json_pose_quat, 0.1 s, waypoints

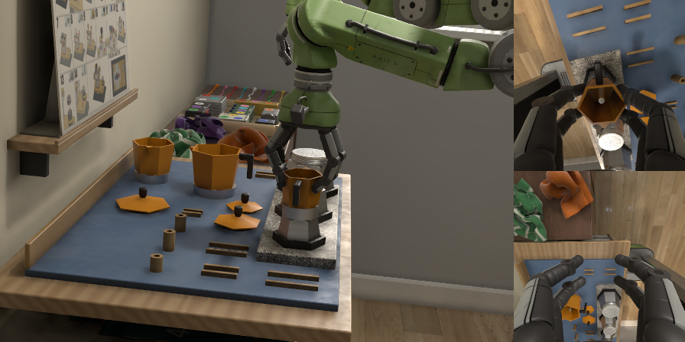R 418 -432 1083, 0 1 -100, -100 -1 0, 45, tips 19 -30 147, 18 31 146, -18 30 147, -18 -30 146. L 374 149 966, -1 -1 -100, 97 -24 0, 40, tips 19 31 146, 18 -25 146, -18 -25 145, -18 32 146. Base. Camera 343 1446 1329, 8 -96 -26, -99 -10 8
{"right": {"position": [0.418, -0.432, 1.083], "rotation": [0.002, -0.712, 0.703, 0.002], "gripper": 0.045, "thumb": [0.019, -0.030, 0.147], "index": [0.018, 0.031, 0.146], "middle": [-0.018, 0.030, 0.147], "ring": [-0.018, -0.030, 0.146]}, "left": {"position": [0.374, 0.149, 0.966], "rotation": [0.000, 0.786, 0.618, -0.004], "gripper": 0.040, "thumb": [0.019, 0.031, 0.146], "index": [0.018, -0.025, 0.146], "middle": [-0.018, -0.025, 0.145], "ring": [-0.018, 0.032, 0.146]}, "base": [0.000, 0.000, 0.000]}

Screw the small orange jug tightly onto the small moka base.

{"right": {"position": [0.418, -0.432, 1.082], "rotation": [0.003, -0.712, 0.703, 0.001], "gripper": 0.046, "middle": [-0.018, 0.031, 0.147]}, "left": {"position": [0.376, 0.149, 0.967], "rotation": [-0.002, 0.856, 0.518, 0.000], "gripper": 0.026, "thumb": [0.019, 0.005, 0.136], "index": [0.018, 0.012, 0.128], "middle": [-0.018, 0.012, 0.127], "ring": [-0.018, -0.007, 0.129]}}
